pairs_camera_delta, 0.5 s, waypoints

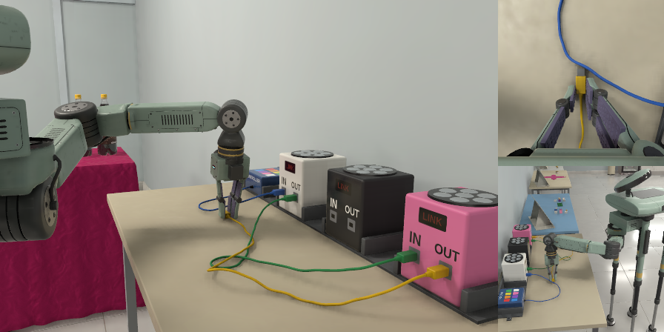R -55 112 1120, -7 94 34, 91 -8 41, 16. Base. Camera 340, 0 -98 -18

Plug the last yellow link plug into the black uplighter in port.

position x=+34 y=-67 z=-76 rotation rx=+1.0 ry=+28.8 rz=+5.3 grip=-16 | base forward=+0 left=+0 turn_left=+0.0
